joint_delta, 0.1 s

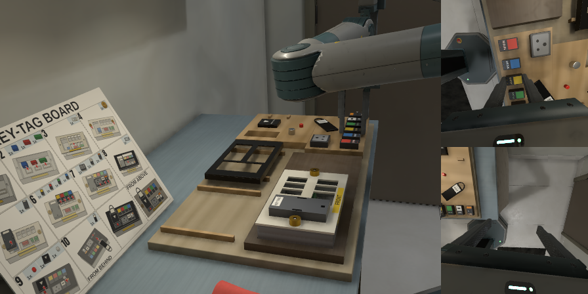R joints 100 62 -80 122 -75 104 -118, 476 -331 216, 0 0 -100, 0 -100 0, 128. L joints 81 20 -85 122 -96 96 19, 447 18 57, 0 0 -100, 99 12 0, 45. Torso joints 629. Base. Camera 210 1177 469, 46 -81 -36, -88 -46 -7

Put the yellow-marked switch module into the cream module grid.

R500500500501500500500500 L539510536509558521503486 B500500500
